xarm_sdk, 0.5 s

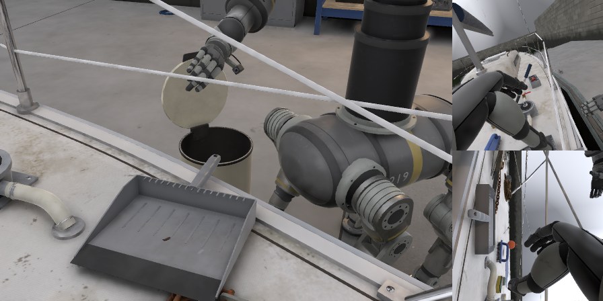R 482 -99 156, 82 17 -54, 8 91 40, 54, tips 13 6 105, 18 73 106, 3 73 105, -10 73 102, -23 75 92. L 485 244 482, -6 -54 -84, -71 61 -35, 81, tips 13 10 103, 18 -89 104, 3 -89 105, -11 -90 102, -24 -88 86. Camera 796 717 527, -37 -77 -52, -90 43 0
right.set_servo_cartesian([481.8, -98.8, 156.0, 143.3, 47.7, 146.2])
right.set_gripper_position(572)
right.move_thumb(12.7, 6.1, 104.5)
right.move_index(17.6, 72.9, 105.6)
right.move_middle(3.4, 73.0, 105.3)
right.move_ring(-10.4, 73.4, 102.2)
right.move_little(-23.2, 75.0, 91.6)
left.set_servo_cartesian([484.6, 244.1, 482.1, -157.5, -24.8, -140.5])
left.set_gripper_position(850)
left.move_thumb(12.6, 10.3, 103.3)
left.move_index(17.7, -89.0, 104.3)
left.move_middle(3.4, -89.5, 105.3)
left.move_ring(-10.5, -90.1, 102.1)
left.move_little(-23.6, -87.9, 85.7)

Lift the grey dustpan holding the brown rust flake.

right.set_servo_cartesian([494.9, -19.9, 113.6, 157.2, 54.2, 175.5])
right.set_gripper_position(573)
right.move_thumb(12.9, 6.1, 104.5)
right.move_index(17.6, 72.3, 105.5)
right.move_middle(3.4, 73.5, 105.3)
right.move_ring(-10.4, 73.2, 102.2)
right.move_little(-22.7, 75.7, 91.5)
left.set_servo_cartesian([484.7, 244.2, 482.1, -157.5, -24.8, -140.5])
